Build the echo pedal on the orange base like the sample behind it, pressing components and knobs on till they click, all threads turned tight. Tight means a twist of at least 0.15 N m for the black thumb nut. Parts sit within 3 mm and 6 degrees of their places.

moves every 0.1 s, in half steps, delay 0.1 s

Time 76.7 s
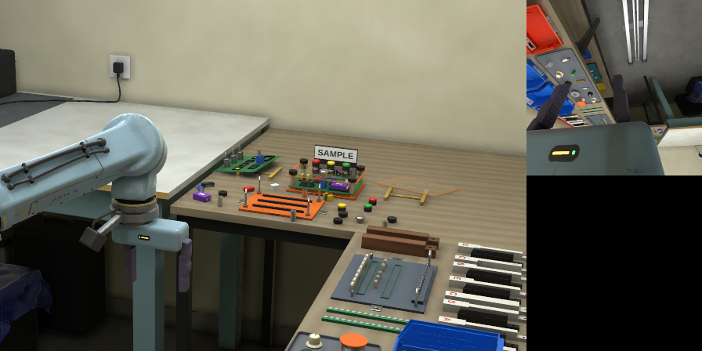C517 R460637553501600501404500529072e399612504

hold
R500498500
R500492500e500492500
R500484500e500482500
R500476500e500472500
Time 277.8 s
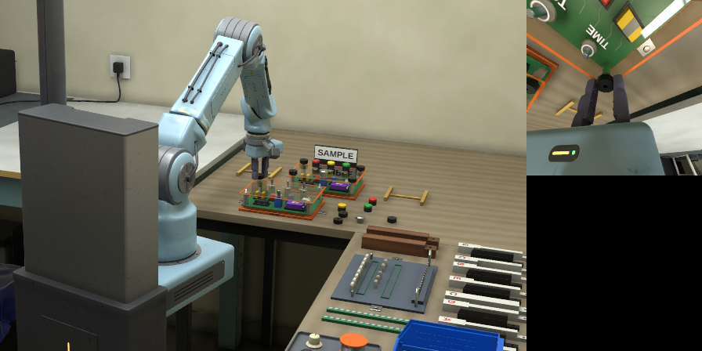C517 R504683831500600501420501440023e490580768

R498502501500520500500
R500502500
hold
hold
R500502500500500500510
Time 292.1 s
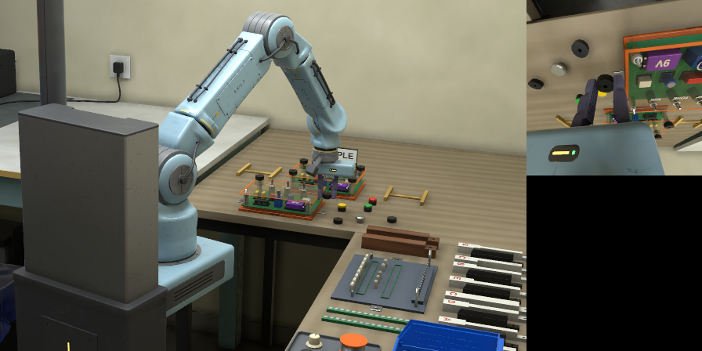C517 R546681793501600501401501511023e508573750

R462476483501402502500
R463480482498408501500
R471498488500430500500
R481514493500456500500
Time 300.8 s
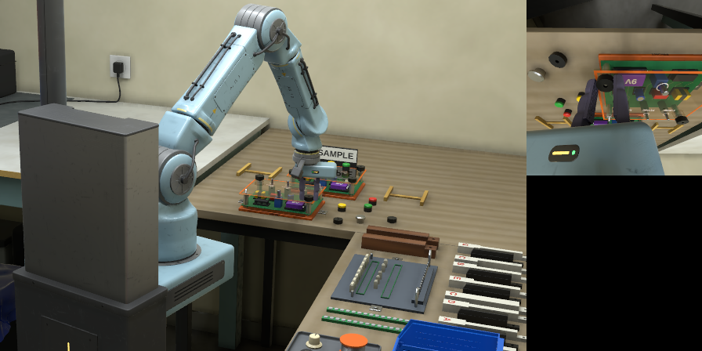C517 R536683791501600501401501512023e503569749

R507500508500600500500
R508500509500604500500e466508534
R511500506500604500500e466510534
R511500504500602500500
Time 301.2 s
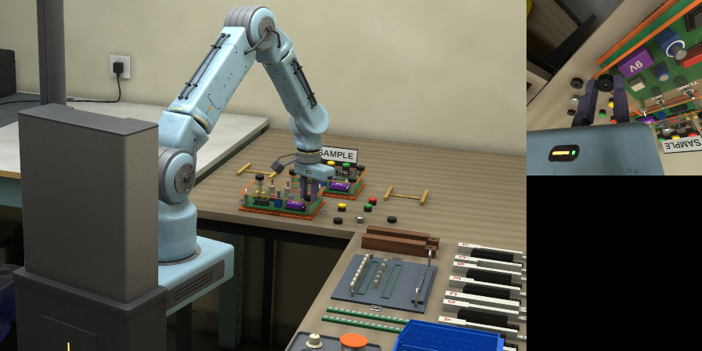C517 R536683793500600500436500576023e497571755

R513500502502602499500
R511500501502604499500
R513500499500604500500
R513500497500602500500
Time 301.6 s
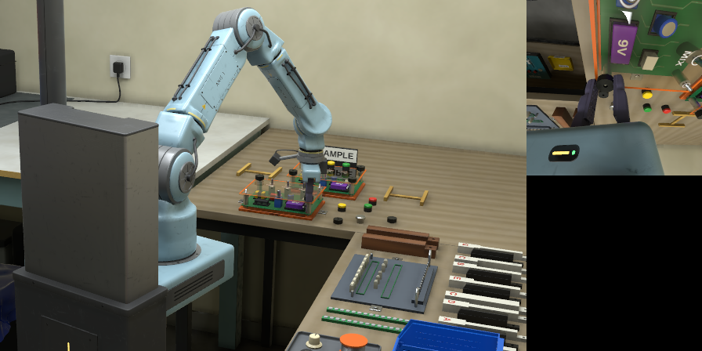C517 R538683794500600501508499600023e491573762

R512500495500604500500
R510500494500596500500
R506500495500560500500
R503500497499520498500
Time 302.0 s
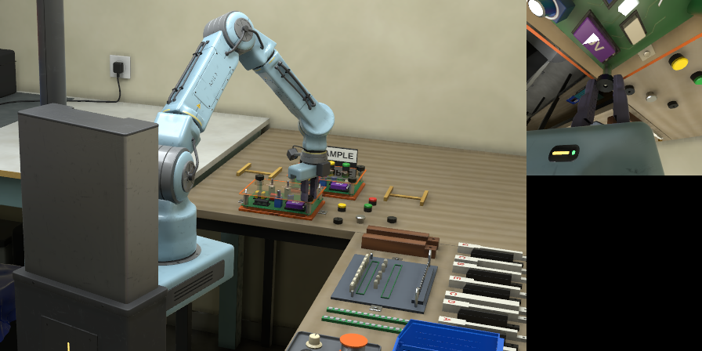C517 R540683794500600501571500570023e485577768

hold
hold
R503500497500544500500
R503500495500582500500
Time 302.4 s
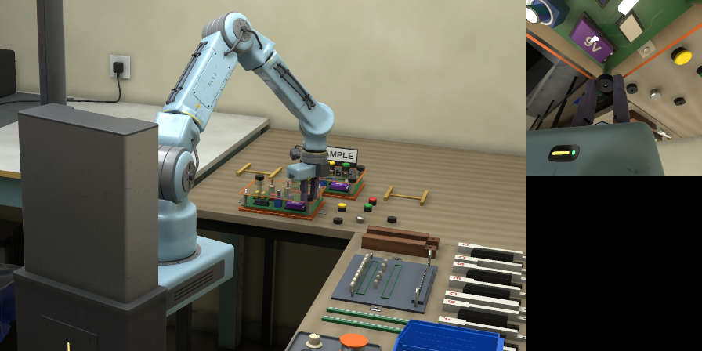C517 R540683793500600501577500564023e485578769

R502500496500560500500
hold
hold
hold
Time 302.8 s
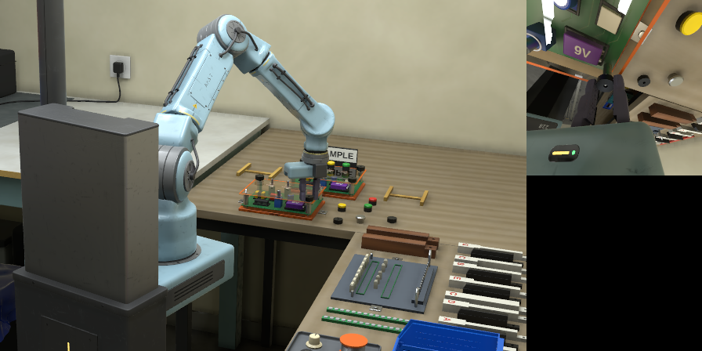C517 R541683793500600501594500535023e481580772

hold
R500500497500546500500
R500500494500582500500
R500500497500560500500
R500500500502524499500
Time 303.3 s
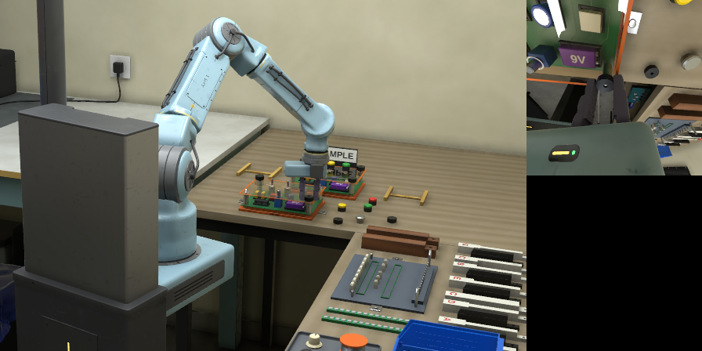C517 R541683792500600500600500501023e479582774

hold
hold
R500500500500502500510
R500500500500502500508
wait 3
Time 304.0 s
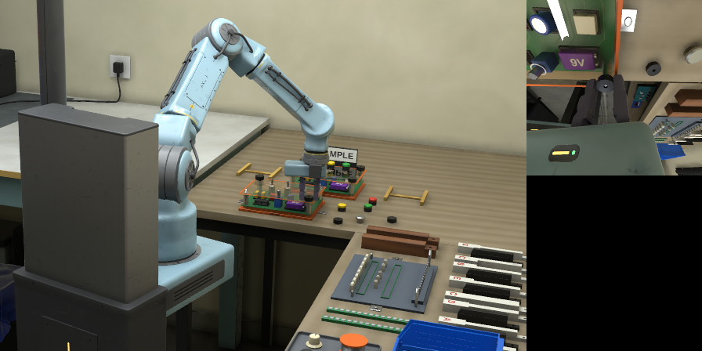C517 R541683792500600501600500496023e478583775

hold
hold
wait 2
R503500500
R506496500
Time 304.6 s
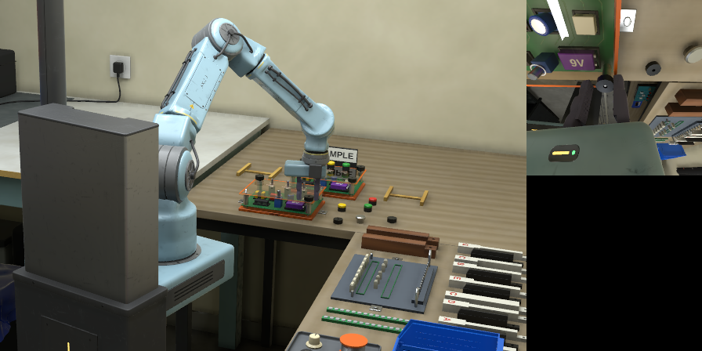C517 R541683792500600501600500495032e478583775

R507472499
R509450498500492500500
R533464490500456500500
R562496480500422500500
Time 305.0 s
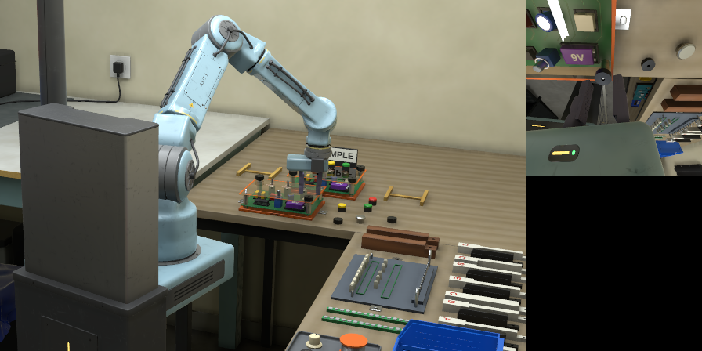C517 R543678792500600501600500498032e478580773

R577522478500408500500
R572536480499408498500
R549546486499438498500
R523548493500472500500
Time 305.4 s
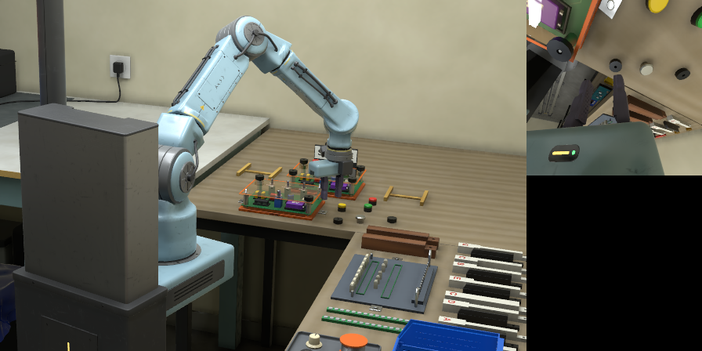C517 R557681787501600501582499557032e495581766

R504530499500490500500
R501510502
hold
hold
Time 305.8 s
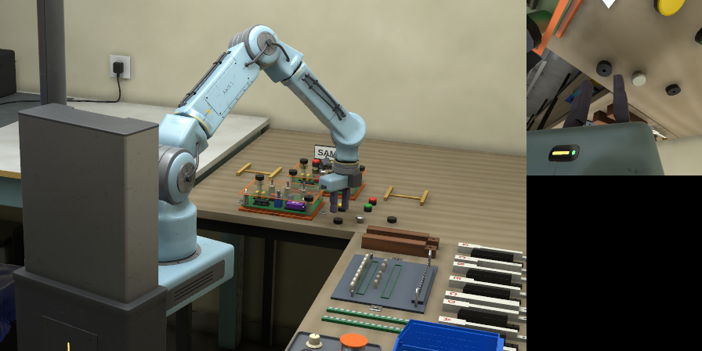C517 R560687786501600501573499568032e500584766

hold
R498516501
R497530503500498500500
R498536501
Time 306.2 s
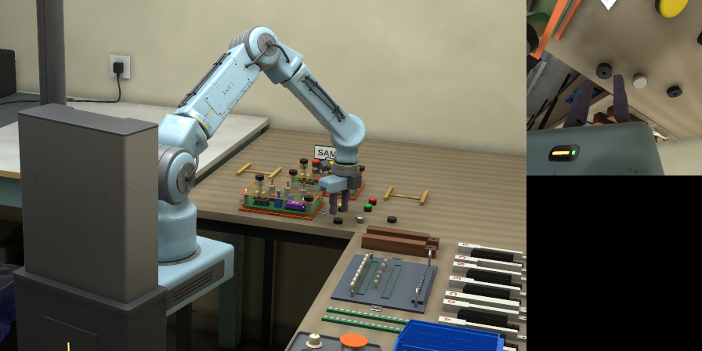C517 R560690786501600501573499568032e500585766

R500532500
R499522498
R499508498
hold
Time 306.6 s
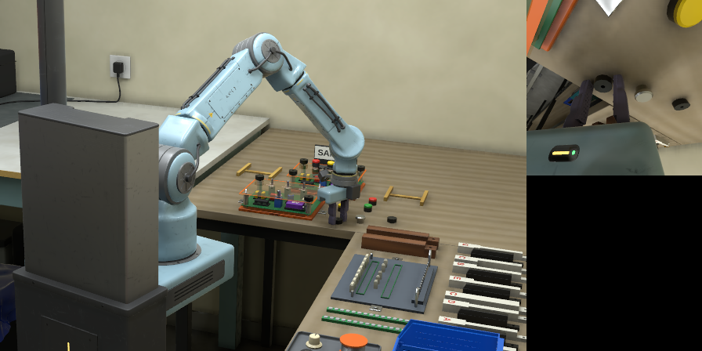C517 R560695786501600501573499569032e502589768

hold
hold
R500500500500500500468
hold
hold
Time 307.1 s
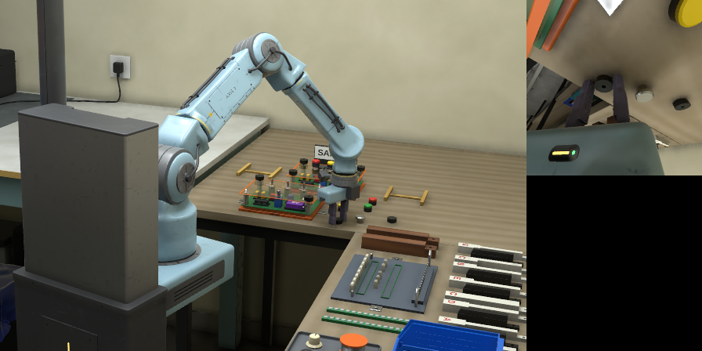C517 R560695786501600501573499568025e502589768

hold
hold
hold
R498488501500494500500
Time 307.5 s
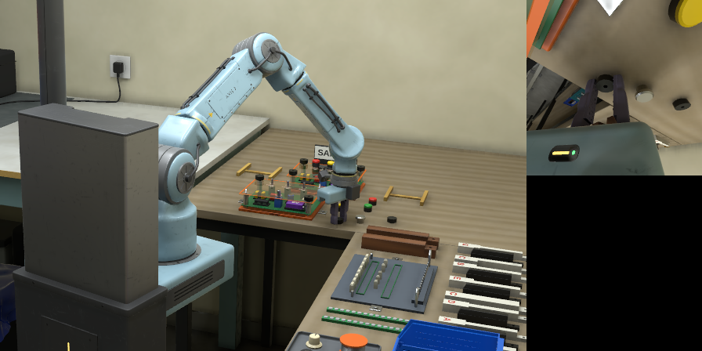C517 R560695786501600501573499568023e502589768

R495464504500486500500
R492456512500464500500
R488470523498432501500
R486482533498410501500
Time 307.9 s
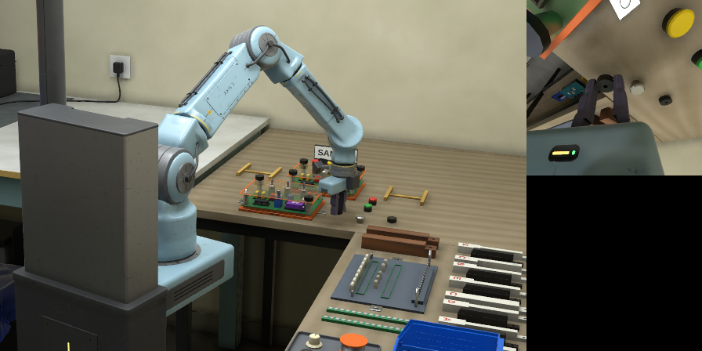C517 R559689788501600501557499582023e501585765

R485486534500406500500
R483484533500404500500
R483486533500404500500
R485486534500404500500
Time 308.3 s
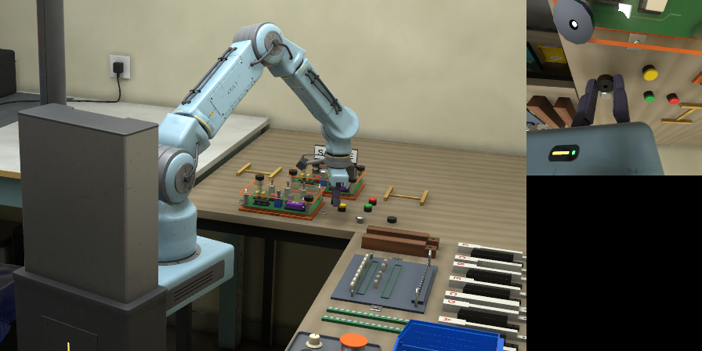C517 R555685796500600500488500599023e503581762

R483486536500402500500
R483486533500404500500
R483486533500406500500
R485484534500404500500e508500493
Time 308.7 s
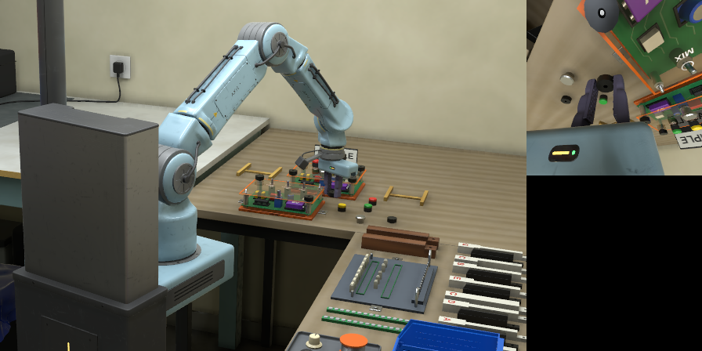C517 R552682803501600500425500566023e505580759

R483486536500402500500e509502495
R482486534501402502500e513504494
R485486532501404502500
R486486533500406500500
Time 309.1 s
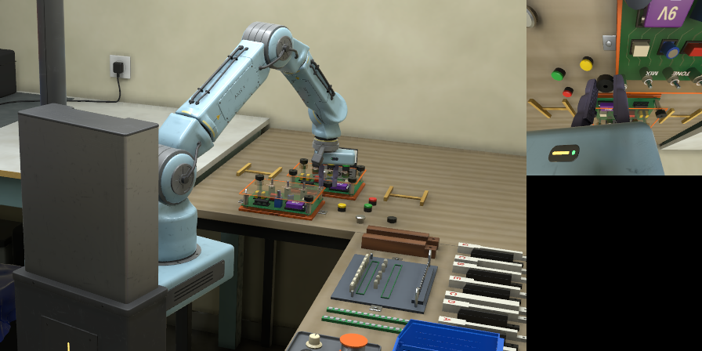C517 R548679810500600501400500499023e507580757

R483486533500406500500
R485494529500420500500
R491510521500444500500
R495518510500470500500
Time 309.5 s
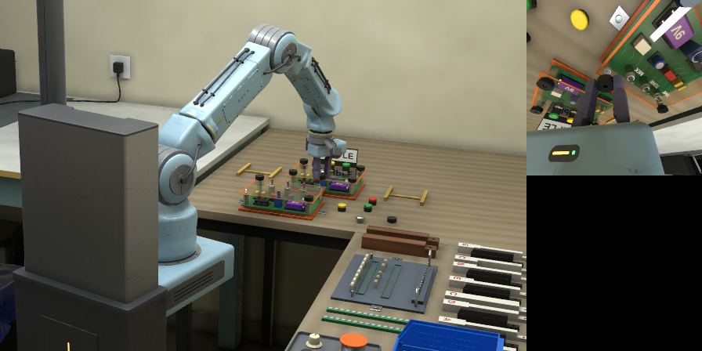C517 R545677817500600501421501439023e510582756

R498512504
hold
R500500500500500500500
hold
hold
